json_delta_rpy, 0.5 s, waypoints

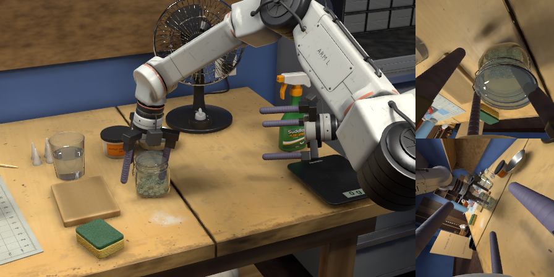R 637 167 138, 48 87 -10, 86 -49 -17, 116. L 707 476 53, 8 19 -98, -39 -90 -21, 98. Camera -535 812 746, 83 -35 -43, -39 -92 0

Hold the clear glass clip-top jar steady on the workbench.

{"right": {"position": {"x": 0.3, "y": 0.3, "z": -0.4}}, "left": {"position": {"x": -5.4, "y": -9.2, "z": 12.2}, "rotation": {"roll": -0.1, "pitch": 0.1, "yaw": -5.5}, "grip": 0.50}}
